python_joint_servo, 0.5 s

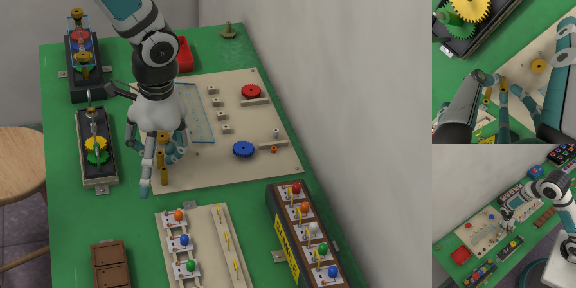R joints 8 29 122 0 29 16, 494 -62 32, 0 0 -100, 91 -41 0, 24, tips 0 -19 146, 111 -36 130, 13 17 146, -11 15 146, -111 -36 130. Torso joints 668. Base. Camera 64 -922 904, 41 63 -66, 85 -53 1
arm.servo_j([0.145, 0.514, 2.122, 0.007, 0.506, 0.274])
arm.gripper.move(0.024)
arm.move_thumb(0.000, -0.019, 0.146)
arm.move_index(0.111, -0.036, 0.130)
arm.move_middle(0.013, 0.017, 0.146)
arm.move_ring(-0.011, 0.015, 0.146)
arm.move_little(-0.111, -0.036, 0.130)
torso.move(0.668)
base.move(0.000, 0.000, 0.000)

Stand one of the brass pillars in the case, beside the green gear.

arm.servo_j([0.146, 0.528, 2.121, 0.008, 0.492, 0.273])
arm.gripper.move(0.022)
arm.move_thumb(0.000, -0.018, 0.147)
arm.move_index(0.113, -0.037, 0.129)
arm.move_middle(0.011, 0.014, 0.147)
arm.move_ring(-0.011, 0.014, 0.147)
arm.move_little(-0.113, -0.036, 0.129)
